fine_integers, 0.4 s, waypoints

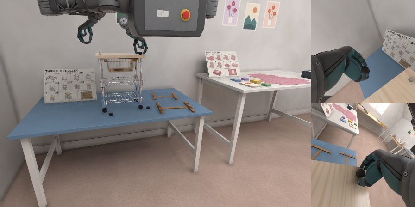R 427 19 444, 0 -1 -100, -44 -90 1, 37, tips 15 21 125, 23 73 126, 6 73 126, -10 40 66. L 518 378 511, 1 -1 -100, -15 -99 1, 22, tips 15 -27 124, 24 -64 126, 6 -64 125, -10 -43 55. Base. Camera -856 325 529, 89 -30 -34, -31 -95 2
42731,1879,44447,30512,-7145,12,3741,1529,2060,12452,2334,7287,12552,622,7315,12558,-1006,4016,6606,51840,37833,51101,31190,-2321,147,2248,1538,-2685,12409,2391,-6432,12560,603,-6434,12499,-989,-4283,5541,0,0,0

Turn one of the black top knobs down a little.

42778,1856,44490,30518,-7148,15,3752,1538,2062,12452,2331,7270,12550,623,7300,12555,-1001,4001,6528,57430,30151,47153,31060,3907,-26,794,1699,-4316,11965,2258,-5635,12322,546,-5666,12205,-986,-4246,5574,0,-21,0
